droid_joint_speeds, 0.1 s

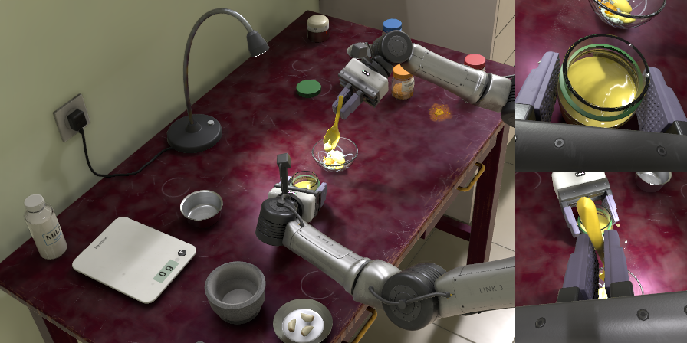R joints 51 15 -26 77 82 -71 118, 665 -60 189, 26 88 -40, 95 -16 26, 10. L joints 51 10 -28 47 -85 70 -79, 695 65 47, 16 -93 -34, -99 -17 1, 69. Torso joints 236. Base. Camera 61 1084 1168, 45 -60 -66, -85 -52 -10

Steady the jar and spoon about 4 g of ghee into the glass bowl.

[0.10, 0.07, -0.29, 0.16, -0.41, -0.06, -0.01, 0.91, 0.01, 0.00, 0.00, -0.01, 0.00, 0.00, -0.01, 0.29, 0.000, 0.000, 0.000, 0.00]
